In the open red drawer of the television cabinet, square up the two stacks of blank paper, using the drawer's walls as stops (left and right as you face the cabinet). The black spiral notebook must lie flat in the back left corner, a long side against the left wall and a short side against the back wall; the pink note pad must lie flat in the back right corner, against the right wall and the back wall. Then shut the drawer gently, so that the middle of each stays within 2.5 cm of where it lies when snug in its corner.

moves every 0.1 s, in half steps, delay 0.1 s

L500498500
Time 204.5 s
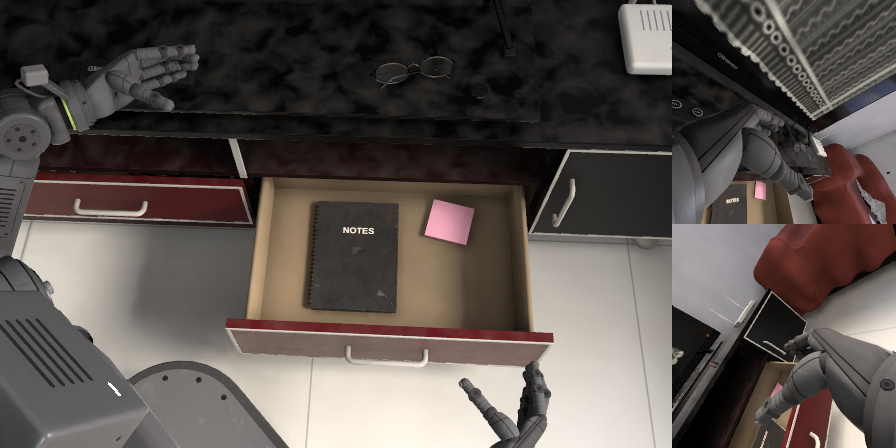C563 R542730310472507596594524526081t513490603i518589604m503590605r489590602l476588586e479742213 L441680395599500485485481403081t513510603i518411604m503411605r489410602l476412586e363728334

Lm500501500
Li498500500m500516499r500509501l500502501
Li496500500m500537488r500536496l502520506
Li496500500m501547468r502554473l505545497
Li497500500m502536463r502544457l506552473
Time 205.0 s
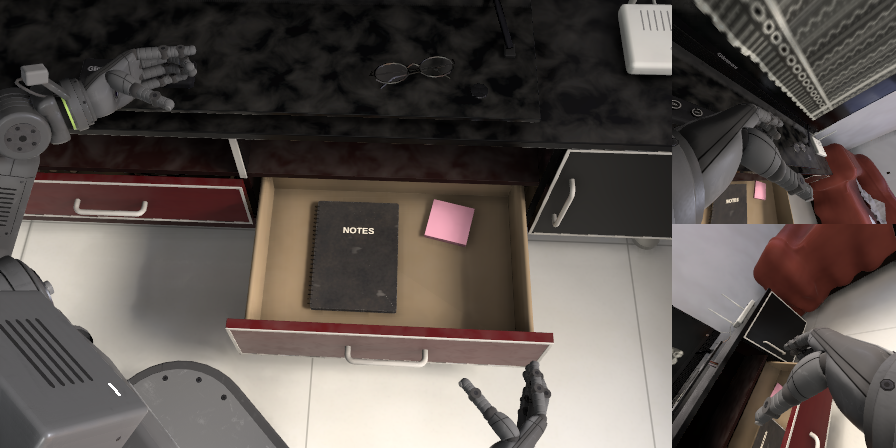C563 R542730310472507596594524526081t513490603i518589604m503590605r489590602l476588586e479742213 L441680395599500484485481403073t513510603i515411604m503438599r489434602l478424590e363728334

Lm501516473r502521462l504533460
Lm501504488
Lm500501494l500500487
L500500497m500500496r500500498l500500496
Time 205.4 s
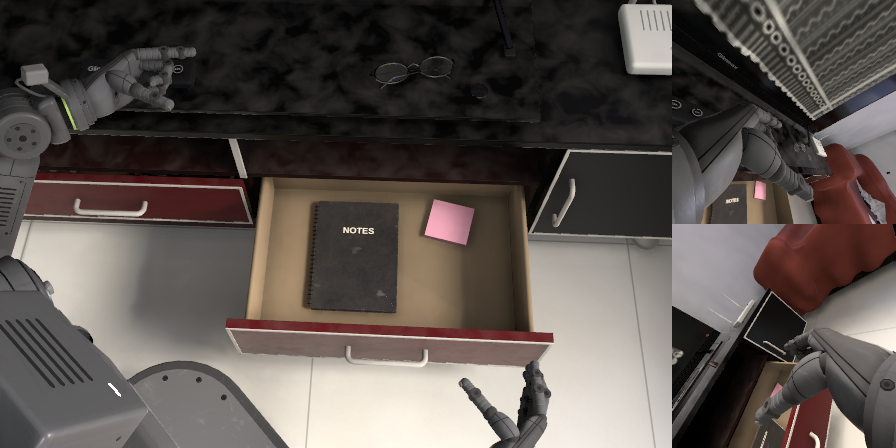C563 R542730310472507596594524526081t513490603i518589604m503590605r489590602l476588586e479742213 L441680395599500484485481403061t513511603i513411604m505463566r491467559l482467553e363728334

R499504499 L500504497r500500498
R499514499e500516500 L500516497e501516499
R500526497e500528500 L499526499r500500498e500528500
R501528499e500532500 L500528500e500530503
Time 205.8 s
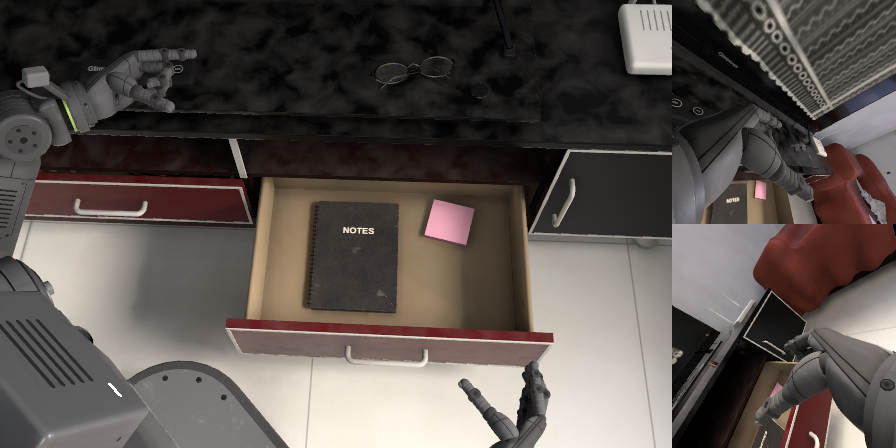C563 R542731310472507596594524526081t513490603i518589604m503590605r489590602l476588586e479742213 L442681395599500485485481403061t513511603i513411604m505463563r491467557l482468551e363729333

hold
R500508500 Lr500499499
hold
hold
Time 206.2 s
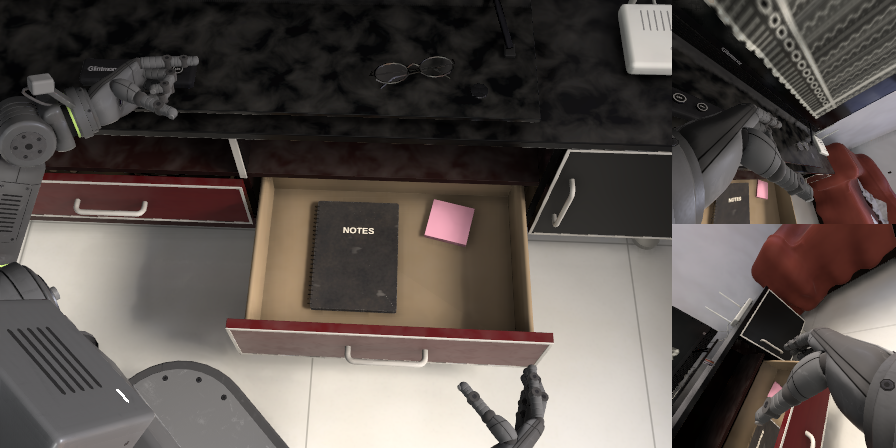C563 R542734310472507596594524526081t513490603i518589604m503590605r489590602l476588586e479746213 L442684395599500485485481403061t513511603i513411604m505463563r491467556l482468550e363733334

Re506498492
Re525490471
Re546480450
Re561472439
Re565468438
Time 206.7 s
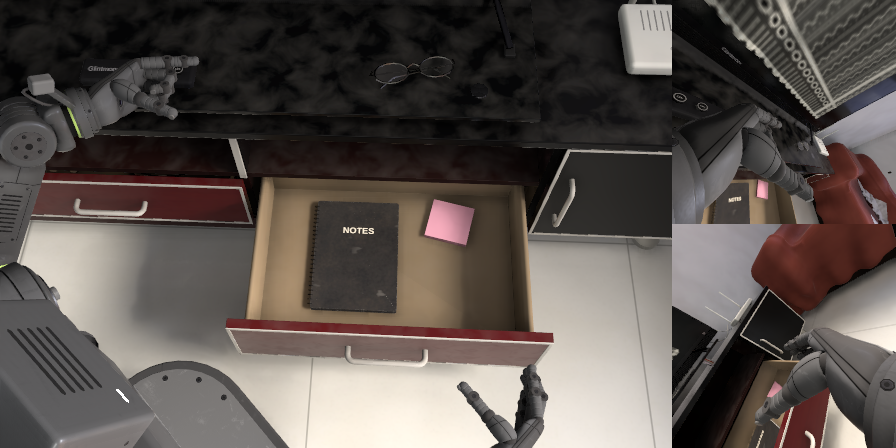C563 R542734310472507596594524526081t513490603i518589604m503590605r489590602l476588586e482745210 L442684395599500485485481403061t513511603i513411604m505463563r492466556l482468550e363733334

hold
Re532482472
hold
hold
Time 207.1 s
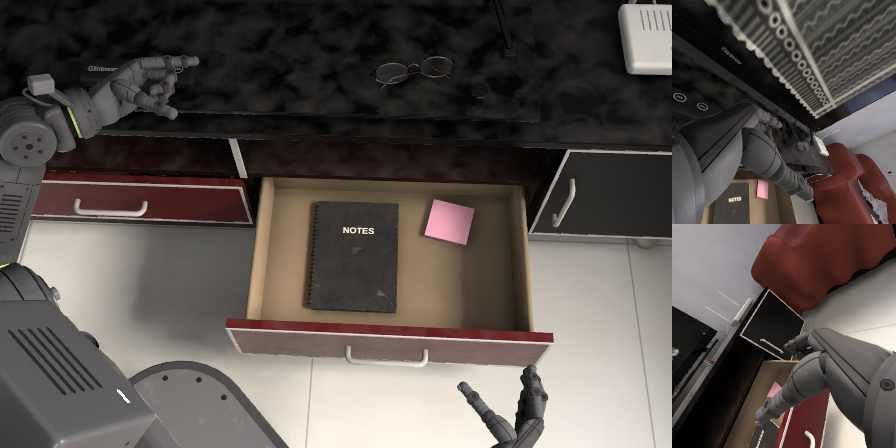C563 R542734310472507596594524526081t513490603i518589604m503590605r489590602l476588586e490741203 L442684395599500485485481403061t513511603i513411604m505463563r492466556l482468550e363733334

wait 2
R500498500 L499498499
hold
R500496500e500516503 Le498508513
Re501528507 Le497514523
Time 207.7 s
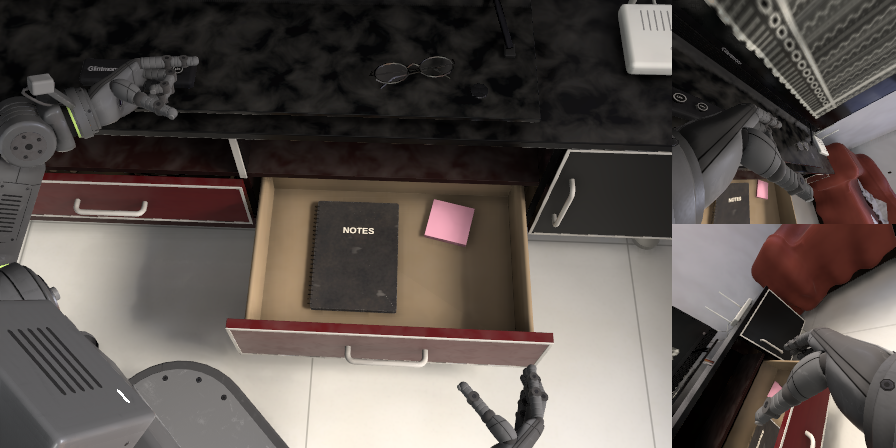C563 R542734310472507596594524526081t513490603i518589604m503590605r489590602l476588586e491741202 L441684395599500485485481403061t513511603i513411604m505463563r492466556l482468550e363733334

Re503542509 Le495522532
Re504550510 Le493524539
Re505552511 Le493524542
R499500499e508552511 Le493524542
